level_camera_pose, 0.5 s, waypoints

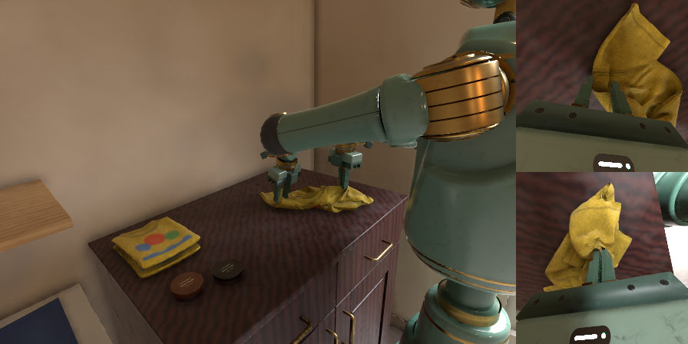R 267 407 928, 0 100 0, 44 0 -90, 3. L 52 438 929, -15 97 18, 76 0 65, 32. Base. Camera 487, -2 35 94, 100 6 0
R567602482500600500544500410003 L513610482485597518576500565032 B500500500

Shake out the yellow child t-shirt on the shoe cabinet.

R567602482500600500546500411005 L512618482485597518576500565032
